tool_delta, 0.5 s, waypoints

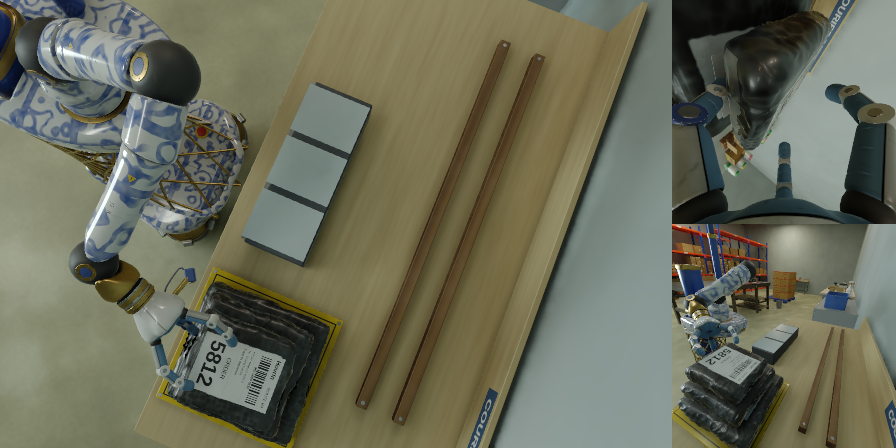R -220 929 -119, 64 42 -64, 30 -91 -30, 109, tips 0 -70 148, 50 30 147, -50 30 147. Base. Camera 1962, 1 99 12, 100 -1 0

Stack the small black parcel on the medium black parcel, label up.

R500493446502500500533t500479494i514507500m485507499 B500500500
